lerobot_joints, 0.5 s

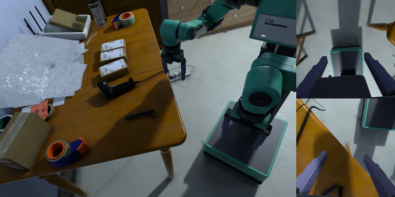R joints -33 29 29 144 43 -115 9, 250 -366 101, 0 0 -100, 0 100 0, 80. L joints 78 18 -81 98 79 -97 79, 451 -15 171, 0 0 -100, 0 -100 0, 80. Torso joints 756. Camera 769 -9 729, -43 -47 -77, -58 80 -17
{"right_j1.pos": -33.1, "right_j2.pos": 28.6, "right_j3.pos": 29.1, "right_j4.pos": 144.0, "right_j5.pos": 43.1, "right_j6.pos": -115.4, "right_j7.pos": 8.7, "right_grip.pos": 100, "left_j1.pos": 78.1, "left_j2.pos": 17.7, "left_j3.pos": -81.1, "left_j4.pos": 98.3, "left_j5.pos": 79.5, "left_j6.pos": -96.7, "left_j7.pos": 79.2, "left_grip.pos": 100, "t1.pos": 756.3}

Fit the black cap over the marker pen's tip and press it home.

{"right_j1.pos": -31.6, "right_j2.pos": 39.3, "right_j3.pos": 26.3, "right_j4.pos": 139.4, "right_j5.pos": 50.0, "right_j6.pos": -110.6, "right_j7.pos": 10.1, "right_grip.pos": 50, "left_j1.pos": 76.3, "left_j2.pos": 17.1, "left_j3.pos": -79.5, "left_j4.pos": 96.2, "left_j5.pos": 80.6, "left_j6.pos": -94.0, "left_j7.pos": 80.8, "left_grip.pos": 50, "t1.pos": 757.0}
